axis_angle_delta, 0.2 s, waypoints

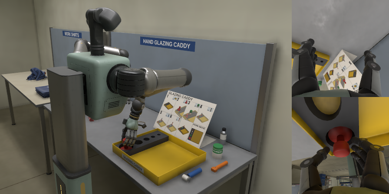R 254 77 77, -36 7 -93, -24 -97 2, 58, tips 0 -38 145, 23 37 146, 0 37 146, -23 36 146. L 487 349 237, 17 0 -99, 86 50 15, 126, tips 0 76 145, 23 -74 147, 0 -74 147, -23 -74 147. Base. Camera -500 -1022 772, 61 74 -30, 77 -63 1

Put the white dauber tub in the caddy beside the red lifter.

right position: 0.1 -0.1 2.3; rotation: 0.00 0.07 -1.00 0.2; gripper: 5.8; thumb: 0.0 0.0 0.0; index: 0.0 0.0 0.0; middle: 0.0 0.0 0.0; ring: 0.0 0.0 0.0
left position: 0.0 0.0 0.0
base: 0.0 0.0 0.0
